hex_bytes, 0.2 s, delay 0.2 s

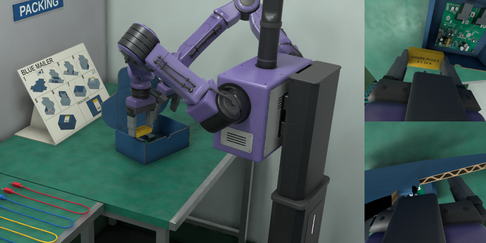R -38 817 1949, -20 96 18, 68 0 73, 93. L -111 804 1751, 0 100 -1, 69 1 72, 69. Base. Camera 929, 2 40 92, 100 -4 0

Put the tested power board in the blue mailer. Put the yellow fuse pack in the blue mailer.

7F3A438337FD83C7FA03583594D8D68008008004A4800800800
